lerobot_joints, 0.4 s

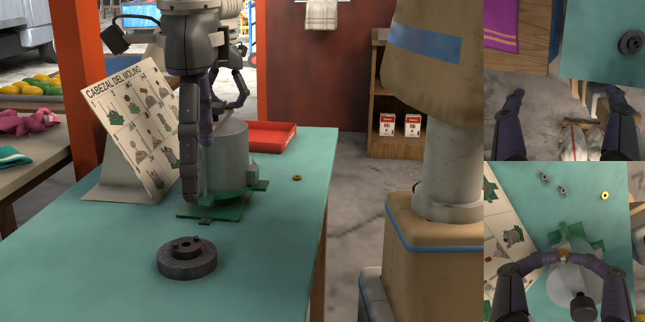R joints 104 42 -122 93 -67 9 -7, 412 -349 193, 0 0 -100, -84 54 0, 15, tips 0 -17 129, 0 14 130. L joints 122 44 -115 101 -83 21 -126, 392 339 329, 0 0 -100, 0 -100 0, 126, tips 0 75 146, 0 -74 147. Torso joints 601. Base. Camera 323 855 522, 4 -93 -36, -100 -4 -3
{"right_j1.pos": 103.5, "right_j2.pos": 41.8, "right_j3.pos": -121.7, "right_j4.pos": 92.6, "right_j5.pos": -66.5, "right_j6.pos": 8.7, "right_j7.pos": -7.2, "right_grip.pos": 12, "right_thumb_x.pos": 0.0, "right_thumb_y.pos": -17.1, "right_thumb_z.pos": 129.4, "right_index_x.pos": 0.0, "right_index_y.pos": 14.1, "right_index_z.pos": 130.2, "left_j1.pos": 121.7, "left_j2.pos": 43.6, "left_j3.pos": -115.0, "left_j4.pos": 101.2, "left_j5.pos": -83.1, "left_j6.pos": 21.2, "left_j7.pos": -125.9, "left_grip.pos": 100, "left_thumb_x.pos": 0.0, "left_thumb_y.pos": 74.6, "left_thumb_z.pos": 146.0, "left_index_x.pos": 0.0, "left_index_y.pos": -74.0, "left_index_z.pos": 146.6, "t1.pos": 600.6, "forward.pos": 0.0, "left.pos": 0.0, "turn_left.pos": 0.0}

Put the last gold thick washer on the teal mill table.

{"right_j1.pos": 106.2, "right_j2.pos": 42.3, "right_j3.pos": -120.8, "right_j4.pos": 93.7, "right_j5.pos": -69.1, "right_j6.pos": 10.3, "right_j7.pos": -6.9, "right_grip.pos": 0, "right_thumb_x.pos": 0.0, "right_thumb_y.pos": -7.8, "right_thumb_z.pos": 124.2, "right_index_x.pos": 0.0, "right_index_y.pos": -1.1, "right_index_z.pos": 121.6, "left_j1.pos": 121.7, "left_j2.pos": 43.6, "left_j3.pos": -115.0, "left_j4.pos": 101.3, "left_j5.pos": -83.1, "left_j6.pos": 21.2, "left_j7.pos": -125.9, "left_grip.pos": 100, "left_thumb_x.pos": 0.0, "left_thumb_y.pos": 74.6, "left_thumb_z.pos": 146.0, "left_index_x.pos": 0.0, "left_index_y.pos": -74.0, "left_index_z.pos": 146.6, "t1.pos": 600.6, "forward.pos": 0.0, "left.pos": 0.0, "turn_left.pos": 0.0}
